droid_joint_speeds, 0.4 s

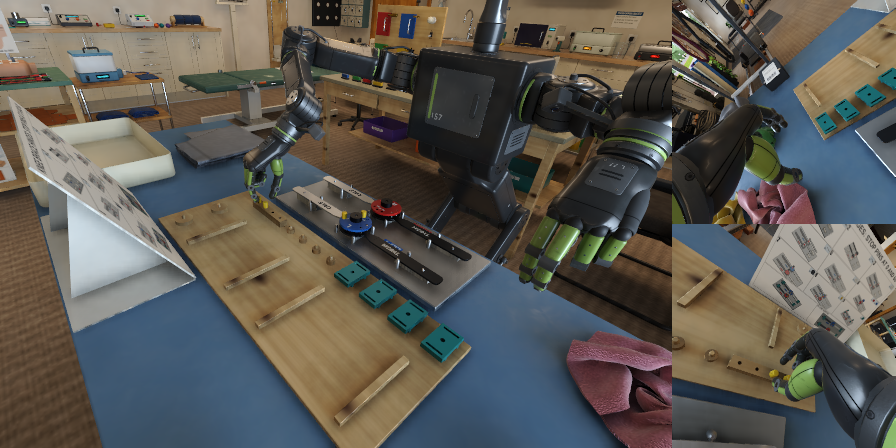R joints 104 38 -116 103 -125 63 -93, 564 -173 57, 4 -1 -100, 98 -17 5, 12, tips 15 28 124, 15 67 126, 6 44 74, -10 40 66, -21 39 60. L joints 84 78 -65 107 77 -76 29, 481 393 181, -1 0 -100, -100 0 1, 71, tips 15 -4 125, 24 -89 125, 6 -90 126, -10 -40 66, -21 -39 60. Torso joints 325. Base. Camera 906 457 440, -57 -62 -55, -76 65 4

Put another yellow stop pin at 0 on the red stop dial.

[-0.07, -0.01, -0.02, -0.02, -0.08, -0.03, 0.05, 0.87, 0.000, 0.000, 0.000, 0.000, 0.000, 0.000, 0.000, 0.000, 0.000, 0.000, 0.000, 0.000, 0.000, 0.000, 0.000, 0.00, 0.00, 0.00, 0.00, 0.00, 0.00, 0.00, 0.26, 0.000, 0.000, 0.000, 0.000, 0.000, 0.000, 0.000, 0.000, 0.000, 0.000, 0.000, 0.000, 0.000, 0.000, 0.000, 0.000, 0.000, 0.000, 0.000]
